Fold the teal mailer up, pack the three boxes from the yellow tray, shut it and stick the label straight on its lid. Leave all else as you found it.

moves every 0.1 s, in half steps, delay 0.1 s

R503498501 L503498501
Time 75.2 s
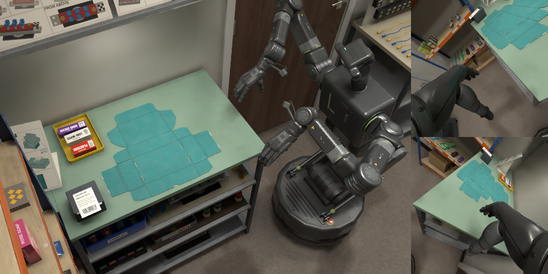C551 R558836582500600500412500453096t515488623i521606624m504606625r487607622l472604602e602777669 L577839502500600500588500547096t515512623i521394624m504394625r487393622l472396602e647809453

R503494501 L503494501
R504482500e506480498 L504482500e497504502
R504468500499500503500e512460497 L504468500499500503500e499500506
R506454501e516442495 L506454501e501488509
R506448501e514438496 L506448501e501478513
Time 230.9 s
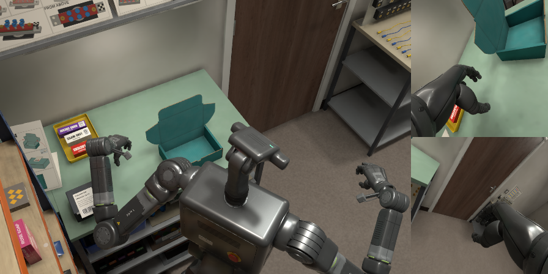C551 R657835472496591542491458590028t515526624i521568625m504568625r487569622l472571609e638834366 L420842503498600505472504404060t515490624i524415625m506415625r490460566l479461560e425832415

L411502576506466498500t500497500i500505500m500505500
L411502576506466501500t500497500i500503500m500504500
L411502576506466501500t500497500
L411502576506466501500t500499500
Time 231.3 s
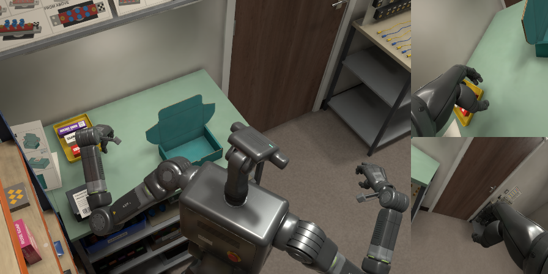C551 R657835472496591542491458590028t515526624i521568625m504568625r487569622l472571609e638834366 L402843518498600507494507400048t515485625i523423625m506423626r490460566l479461560e421830427

L411502576507464500500t500493499i500504499m500504499r500500498l500500499
L411502576506464501500t500498500i501500500m501500500r500500499l501500500
L411500576506464501500i500499500l500500501
L412500573506466501500m500498500r500500501l500500501
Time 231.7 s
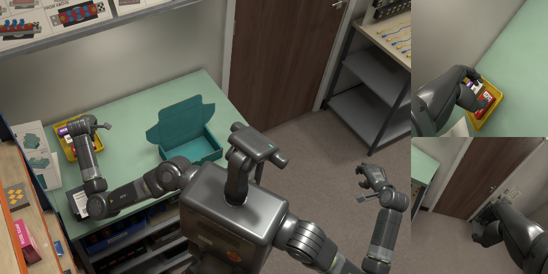C551 R657835472496591542491458590028t515526624i521568625m504568625r487569622l472571609e638834366 L385844532497600509517510402041t515481624i524425625m506425625r490460565l479461559e417827441

L412500573507466500500
L411502576506466501500
L413508575506468501500
L421532570504478502500
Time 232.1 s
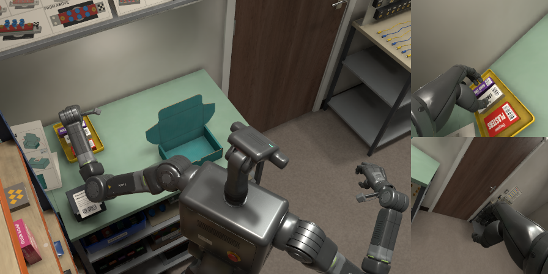C551 R657835472496591542491458590028t515526624i521568625m504568625r487569622l472571609e638834366 L368845547495599511538512408044t515482624i524424625m506424625r490460566l479461560e415820456

L436550555
L461540532501496502500
hold
L501500502
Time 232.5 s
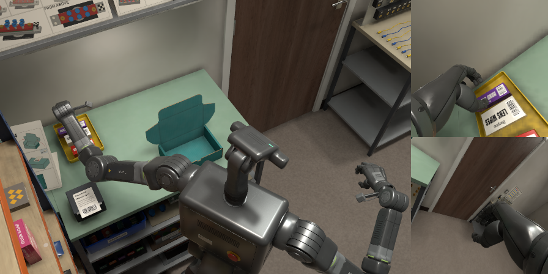C551 R657835472496591542491458590028t515526624i521568625m504568625r487569622l472571609e638834366 L357852556495599512544513411044t515482624i524423625m506424625r490460566l479461560e415814466

hold
hold
hold
hold
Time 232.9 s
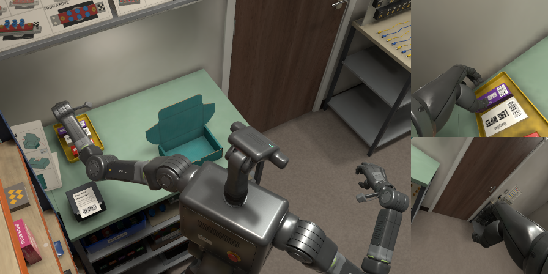C551 R657835472496591542491458590028t515526624i521568625m504568625r487569622l472571609e638834366 L357852556494599512544513411044t515482624i524424625m506424625r490460566l479461560e415814466

L507498503
L507498503
hold
hold
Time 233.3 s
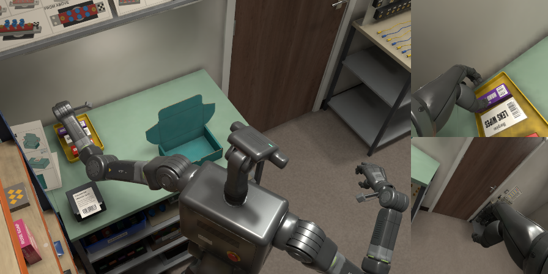C551 R657835472496591542491458590028t515526624i521568625m504568625r487569622l472571609e638834366 L357852556494599512544513411044t515482624i524424625m506424625r490460566l479461560e415815466

hold
L504520500t500501500
L506542501500498500500
L504550500
L503536501
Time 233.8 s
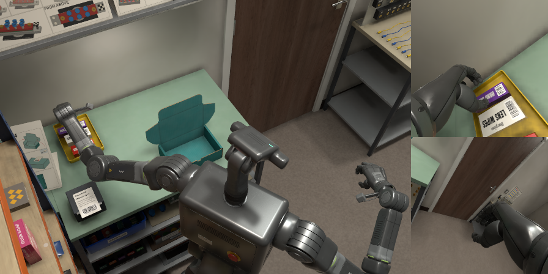C551 R657835472496591542491458590028t515526624i521568625m504568625r487569622l472571609e638834366 L358858556494599512545513412045t515483624i524424625m506424625r490460566l479461560e416817466

L503520501
L503506501501500502500
hold
hold
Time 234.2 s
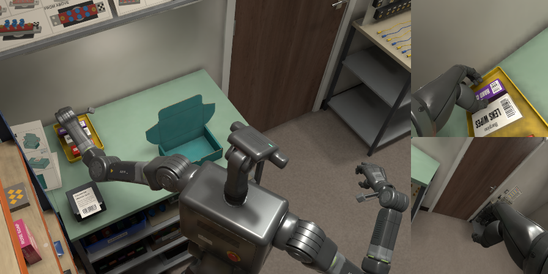C551 R657835472496591542491458590028t515526624i521568625m504568625r487569622l472571609e638834366 L358861556494599512545514412045t515483624i524424625m506424625r490460566l479461560e417818466

hold
L503498501
hold
L503500501
hold
L503502501
L503502501
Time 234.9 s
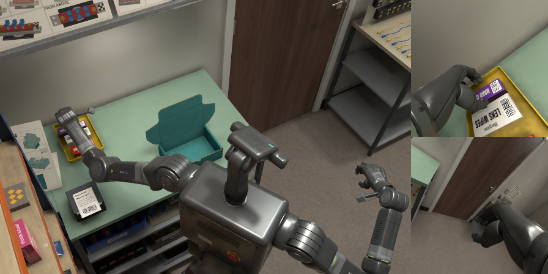C551 R657835472496591542491458590028t515526624i521568625m504568625r487569622l472571609e638834366 L358862556494599512545514412045t515483624i524424625m506424625r490460566l479461560e417818467

L501502502
L500500504
L499500506
L500498507
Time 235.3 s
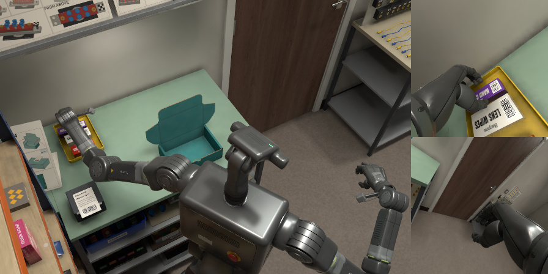C551 R657835472496591542491458590028t515526624i521568625m504568625r487569622l472571609e638834366 L358862557494599512545514412045t515483624i524424625m506424625r490460566l479461560e417817468

L498498508
L498500508
hold
hold
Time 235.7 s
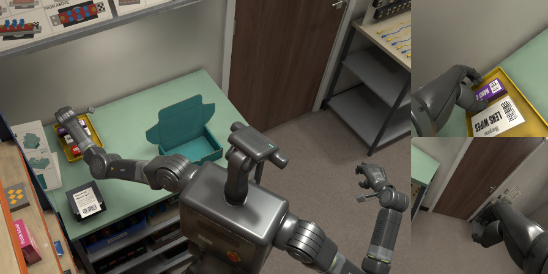C551 R657835472496591542491458590028t515526624i521568625m504568625r487569622l472571609e638834366 L357863558494599512545514412045t515484624i524424625m506424625r490460566l479461560e417816469

Lt501499500
hold
hold
L504504500500498500500i500499500m500499500
L506512498
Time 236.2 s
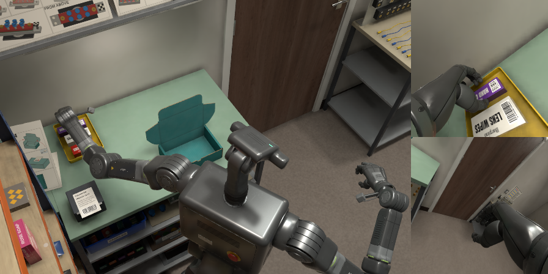C551 R657835472496591542491458590028t515526624i521568625m504568625r487569622l472571609e638834366 L357863558494599512545514412045t515483624i524423625m506423625r490460566l479461560e418816469

L508518497500496500500
L506516498500496500500t500501500
L506510498
L503504498t499501500
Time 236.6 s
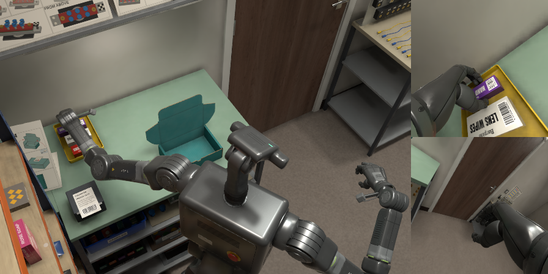C551 R657835472496591542491458590028t515526624i521568625m504568625r487569622l472571609e638834366 L358866558494599512547514413046t515483624i524423625m506423625r490460566l479461560e418818469

hold
L502502499t500497500i500502500m500502500
Lt500495500i500508500m500508500
Li500510500m500510500
Lt500496500i500504500m500505500
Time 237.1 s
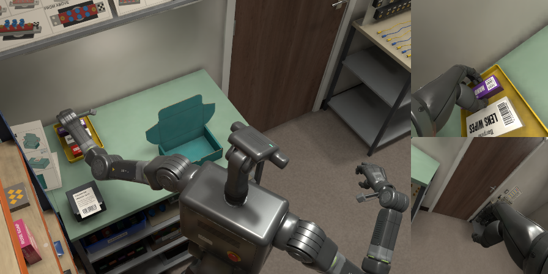C551 R657835472496591542491458590028t515526624i521568625m504568625r487569622l472571609e638834366 L358866557494599512547513413038t515480624i524427625m506427625r490460566l479461560e418818469

Lt500499500i500499500m500499500
Lt500492498i500501499m500501499r500500499l500500499
Lt501486497i499506499m500505498r500500497l501500497
Lt501483496i499509498m500509497
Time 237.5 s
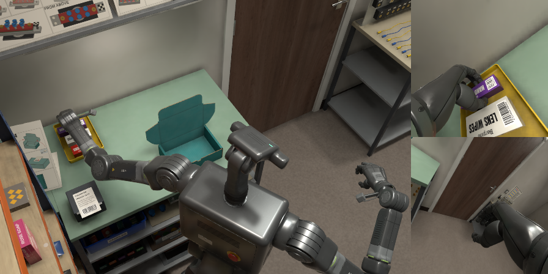C551 R657835472496591542491458590028t515526624i521568625m504568625r487569622l472571609e638834366 L358867557494599512547513413035t515478624i524428625m506428625r490460566l479461560e418818469

L503494501r500500497
L503478501i499509498r500500497l501500497
L503454501
L503420501r500500497
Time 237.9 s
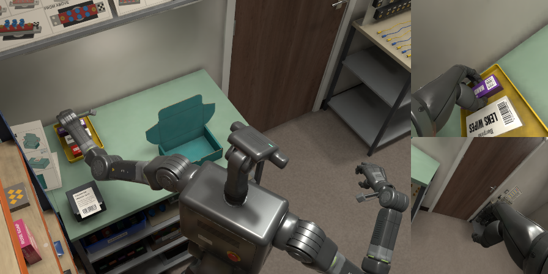C551 R657835472496591542491458590028t515526624i521568625m504568625r487569622l472571609e638834366 L358865557494599512547513413034t515478624i523429625m507429625r490460562l479461556e418818468

L503402501r500500497l500500498
L503422501
Lr500499497l500500498
hold
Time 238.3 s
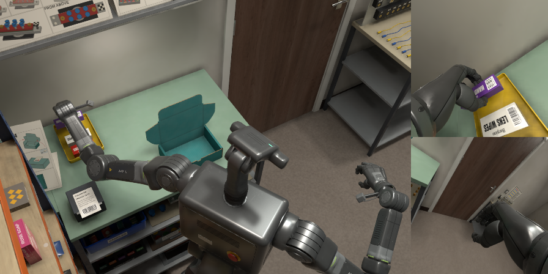C551 R657835472496591542491458590028t515526624i521568625m504568625r487569622l472571609e638834366 L358850557493599512547514413034t515478624i523429625m507429625r491460559l479461554e415814467

hold
Lr499499499l500499499
hold
hold
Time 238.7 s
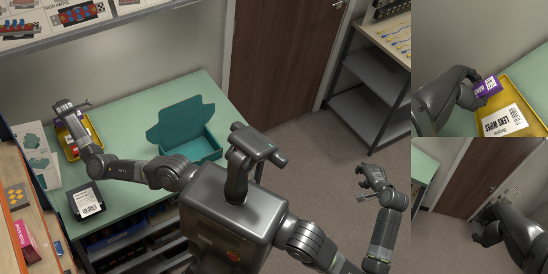C551 R657835472496591542491458590028t515526624i521568625m504568625r487569622l472571609e638834366 L358850557494599512547514413034t515478624i523429625m507429625r490459557l479460552e415814467

L503494498r500499499l500499499
hold
hold
hold
L527468483500504500500
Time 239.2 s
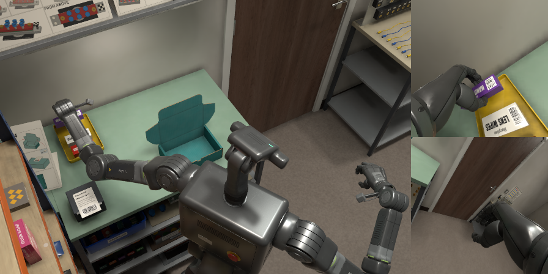C551 R657835472496591542491458590028t515526624i521568625m504568625r487569622l472571609e638834366 L358850557494599512547514413034t515478624i523429625m507429625r490458556l478459551e415814466

L552444459500508500500
L578446436501518502500
L591472423500528500500
L598490416499534498500
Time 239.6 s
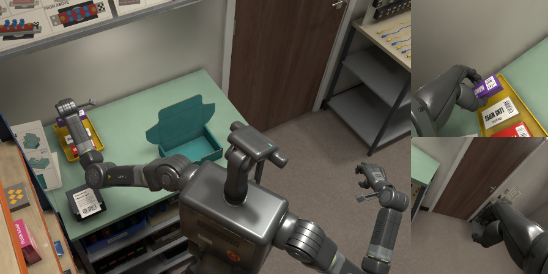C551 R657835472496591542491458590028t515526624i521568625m504568625r487569622l472571609e638834366 L368843549494599513540515410034t515478624i523429625m507429625r490458556l478459551e416823453

L599496417499536498500
L600496419499538498500e520536413
L600496419497538499500
L599496417497538499500
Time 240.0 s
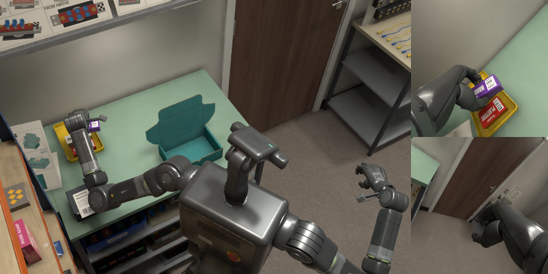C551 R657835472496591542491458590028t515526624i521568625m504568625r487569622l472571609e638834366 L386842533497599514518514403034t515478624i523429625m507429625r490458556l478459551e420830437

L599496417499538498500
L602496418499538498500
L600496419499536498500
L600498419499536498500
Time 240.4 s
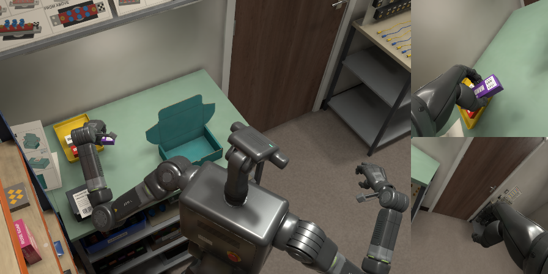C551 R657835472496591542491458590028t515526624i521568625m504568625r487569622l472571609e638834366 L407841515500599514492514401034t515478624i523429625m507429625r490458556l478459551e425835423

L600498419499538498500
L600496419499538498500
L600496422499538498500t502483497m499508498r500499500l500499500
L598496442499538498500
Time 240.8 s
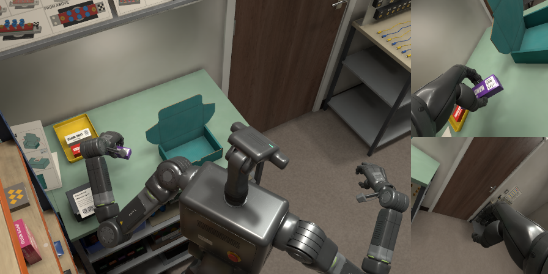C551 R657835472496591542491458590028t515526624i521568625m504568625r487569622l472571609e638834366 L423841501503599514471514405034t515478624i523429625m507429625r490458556l478459551e433837409

L597498469499540498500
L595500503499544498500
L593500526499544498500
L593498540499544498500
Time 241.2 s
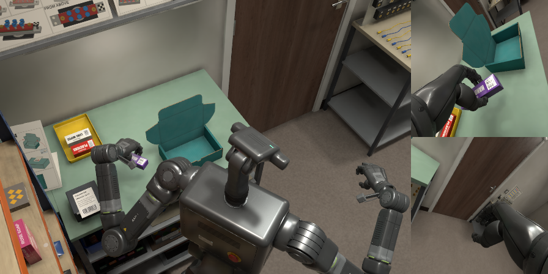C551 R657835472496591542491458590028t515526624i521568625m504568625r487569622l472571609e638834366 L443841497507599512444514418033t516478625i523429625m506430625r490457556l478458551e433837410

L593498540499542498500e472504568
L595498544499540498500
L597500547500534500500
L604500554500526500500
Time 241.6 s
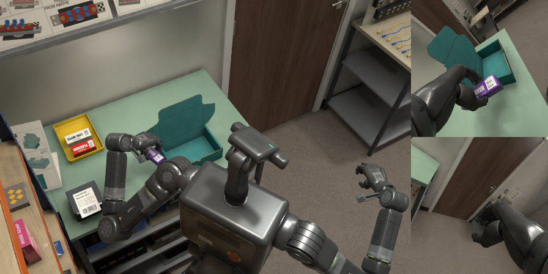C551 R657835472496591542491458590028t515526624i521568625m504568625r487569622l472571609e638834366 L459841504510599509427513433033t516478625i523429625m506430625r490457556l478458551e427837424

L607500560502518499500
L610500565502514499500
L610500567502512499500t500483496
L611500569502510499500e508494616
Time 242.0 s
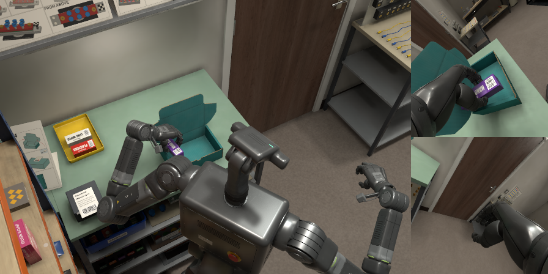C551 R657835472496591542491458590028t515526624i521568625m504568625r487569622l472571609e638834366 L479841514511599508418513444033t516478625i523429625m506430625r490457556l478458551e425836443

L610502567501510497500e519494614
L601518561501508497500e530500595
L589540554502506499500
L558568534
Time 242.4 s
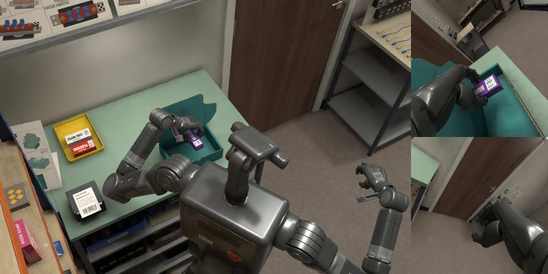C551 R657835472496591542491458590028t515526624i521568625m504568625r487569622l472571609e638834366 L501845527511599506415513450033t515478625i523429625m506430625r490457556l478458551e430836462

L526584514
L504590502
L500582500
L498556501
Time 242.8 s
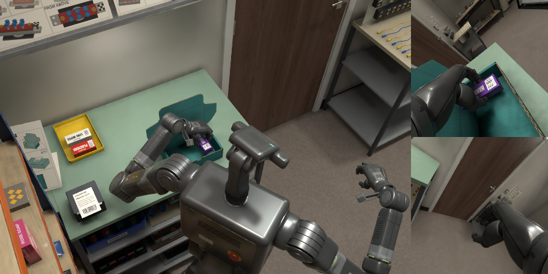C551 R657835472496591542491458590028t515526624i521568625m504568625r487569622l472571609e638834366 L505860529511599507415513450033t515478625i523429625m506430625r490457556l478458551e433840458

L499528503
L499510503
hold
hold
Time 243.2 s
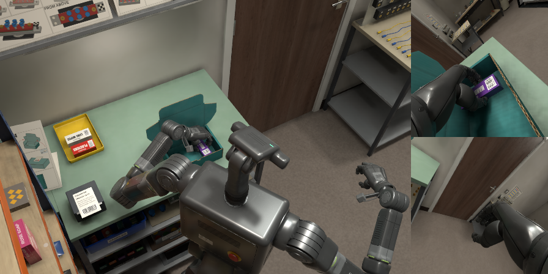C551 R657835472496591542491458590028t515526624i521568625m504568625r487569622l472571609e638834366 L505866529512599507415514450033t515478625i523429625m506430625r490457556l478458551e433841456

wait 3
L500498500
L498500501
hold
hold
L500498500t500483496i500507499
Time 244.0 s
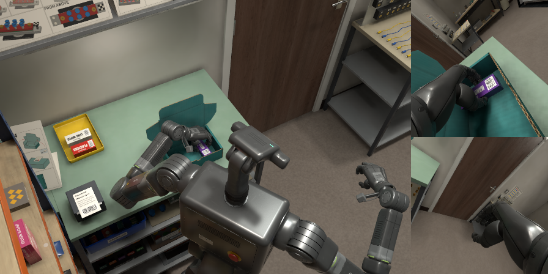C551 R657835472496591542491458590028t515526624i521568625m504568625r487569622l472571609e638834366 L504866530512599507415514450033t515478625i523429625m506430625r490457556l478458551e433841456

hold
Lt500487497i500506499m500506498
Lt500496499i500502499m500502499
Lt500501500i499500500m500499500
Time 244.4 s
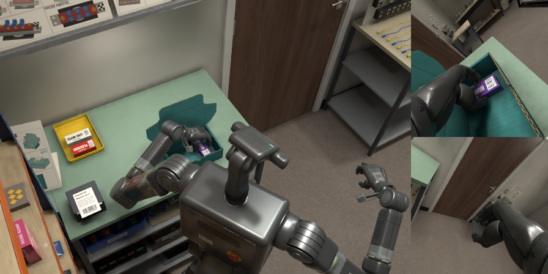C551 R657835472496591542491458590028t515526624i521568625m504568625r487569622l472571609e638834366 L504866529512599507415514450034t515478625i524429625m506429625r490457556l478458551e433841456

Lt501501500i499498500m500499500
Lt501501500i500498500m500498500
Lt500502500i500497500m500498500
Lt500503500i500496500m500496500
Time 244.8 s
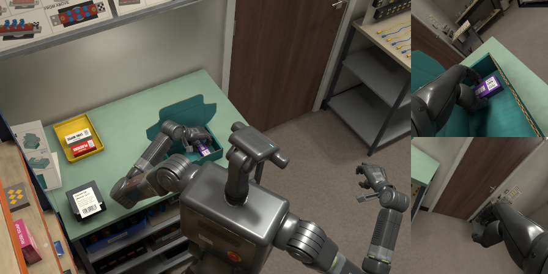C551 R657835472496591542491458590028t515526624i521568625m504568625r487569622l472571609e638834366 L504866529512599507415514450039t515480625i523427625m506427625r490457556l478458551e433841456

Lt500503500i500497500m500497500
Li500499500r500501502l500501501
Li500501500
Lt500501500
Ll500500501
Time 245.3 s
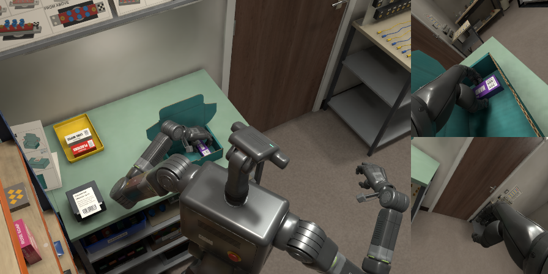C551 R657835472496591542491458590028t515526624i521568625m504568625r487569622l472571609e638834366 L504866529512599507415514450044t515483625i523425625m506424625r490458558l478459553e433841456

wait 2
L501472502
L501440502t500503500i500497500m500496500r500500502l501500501
L501404502t500504500i500494500m500494500r500501504l500500502
L493394497m500496500r500501505l501502505e487472542
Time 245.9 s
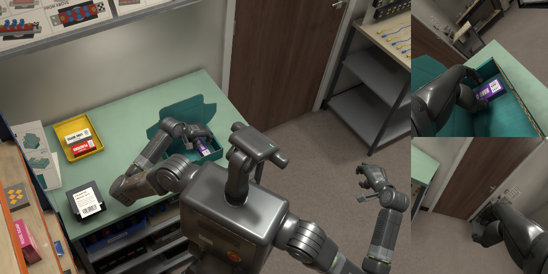C551 R657835472496591542491458590028t515526624i521568625m504568625r487569622l472571609e638834366 L504856530512599507415514450049t515485625i523423625m506421625r490458560l478459554e432839460

L460418478500496500500m500498500r500501505e477480498
L425454458497492499500r500501503l500500502e469490444
L398480442497490499500r500500502l500500502e467498405
L391486437498490501500r500500502e476500392
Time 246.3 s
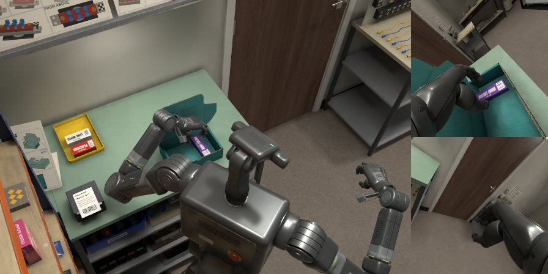C551 R657835472496591542491458590028t515526624i521568625m504568625r487569622l472571609e638834366 L493844523512599508417514446053t515487625i523419625m506419625r490460565l478460557e427836453

L389490438498490501500l501501502
L392490439498490501500
L392490439498488501500
L393490440498488501500
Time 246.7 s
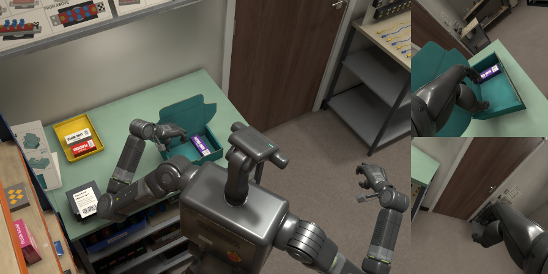C551 R657835472496591542491458590028t515526624i521568625m504568625r487569622l472571609e638834366 L472842511512599508421514440053t515487625i523419625m506419625r490460566l479461559e425836433

L395492448498480501500
L400496455497472502500
L407500462497464502500
L408500464497458502500
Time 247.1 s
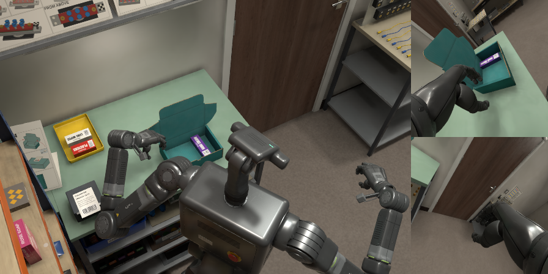C551 R657835472496591542491458590028t515526624i521568625m504568625r487569622l472571609e638834366 L453841502510599509432514428053t515487625i523419625m506419625r490460566l479461559e428835417

L410500467498456501500
L410500470498456501500
L409502485498458501500
L411502505497458502500e502500496
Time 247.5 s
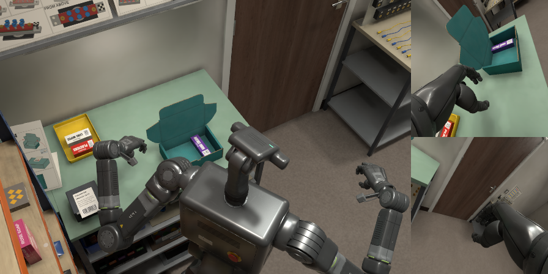C551 R657835472496591542491458590028t515526624i521568625m504568625r487569622l472571609e638834366 L435841497507599511456513411053t515487625i523419625m506419625r490460566l479461559e432835407

L409502537497458502500
L407502559498456501500
L406504572498456501500
L406504575498456501500
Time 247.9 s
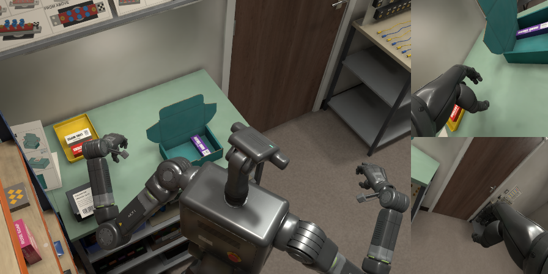C551 R657835472496591542491458590028t515526624i521568625m504568625r487569622l472571609e638834366 L417842506504599511482511402053t515487625i523419625m506419625r490460566l479461559e428834414

L407504574498458501500
L407502574499458503500
L408502576499456503500
L408502576499456503500
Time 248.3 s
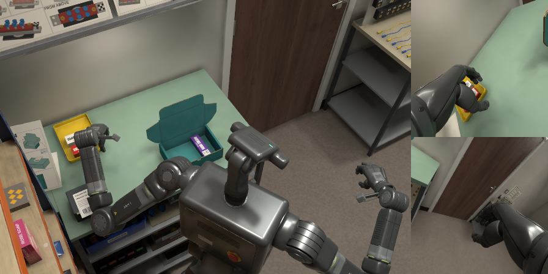C551 R657835472496591542491458590028t515526624i521568625m504568625r487569622l472571609e638834366 L399843520501600510510510401053t515487625i523419625m506419625r490460566l479461559e422832426

L408502576499456503500
L408502576499458503500
L410502574499458503500
L412508573499460503500
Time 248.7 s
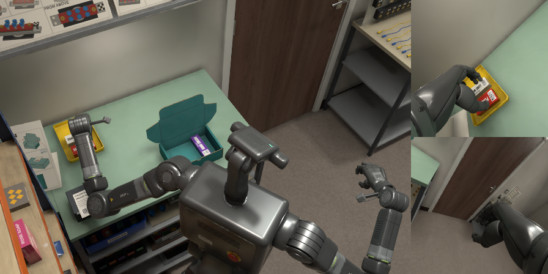C551 R657835472496591542491458590028t515526624i521568625m504568625r487569622l472571609e638834366 L381844534498600509538509408053t515487625i523419625m506419625r490460566l479461559e417827441

L417530567499470503500
L428550558499484503500
L454544536499494503500
L482520516
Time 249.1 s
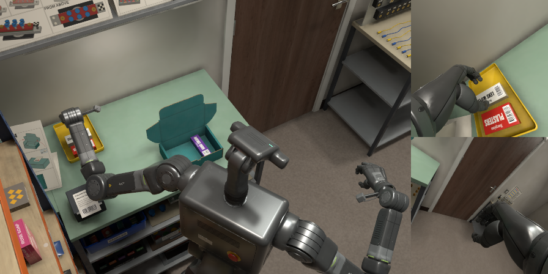C551 R657835472496591542491458590028t515526624i521568625m504568625r487569622l472571609e638834366 L367851544497600507550508414053t515487625i523419625m506419625r490460566l479461559e416823453

hold
hold
hold
hold
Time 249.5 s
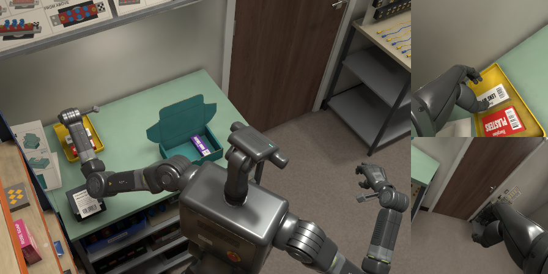C551 R657835472496591542491458590028t515526624i521568625m504568625r487569622l472571609e638834366 L366852545496600507550509414053t515487625i523419625m506419625r490460566l479461559e416823453

hold
L505498504
hold
hold
hold
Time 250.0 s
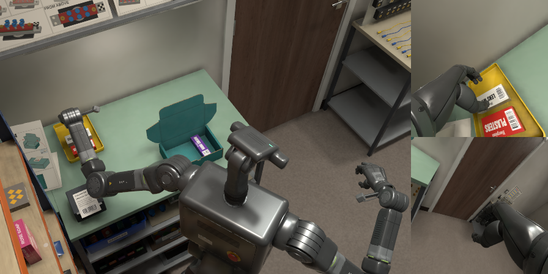C551 R657835472496591542491458590028t515526624i521568625m504568625r487569622l472571609e638834366 L366852545496600507550509414053t515487625i523419625m506419625r490460566l479461559e416823454

L506526498500502500500t500501500i500499500m500499500
L508556495500504500500
L508570495
L506556498
L503540501
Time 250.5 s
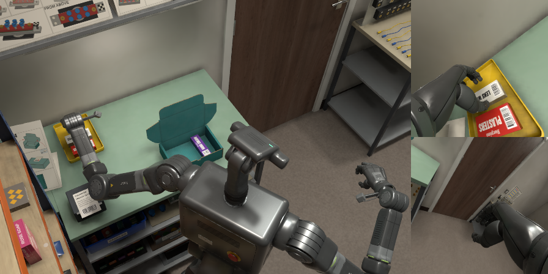C551 R657835472496591542491458590028t515526624i521568625m504568625r487569622l472571609e638834366 L367862544496600507549508413055t515488625i523419625m506418625r490460566l479461559e418827452

L503526501
L503514501
hold
hold
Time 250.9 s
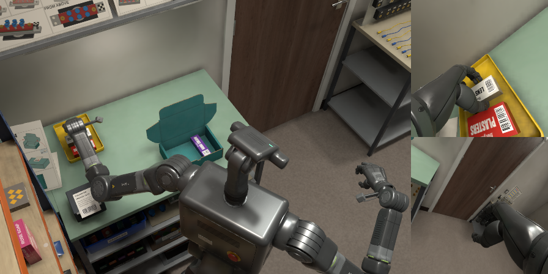C551 R657835472496591542491458590028t515526624i521568625m504568625r487569622l472571609e638834366 L367867544496600508549509413055t515488625i523419625m506418625r490460566l479461559e419828452

Lt500497500i500503500m500503500
Lt500495500i500505500m500505500
hold
Lt500496500i500505500m500505500
Lt500496500i500504500m500505500
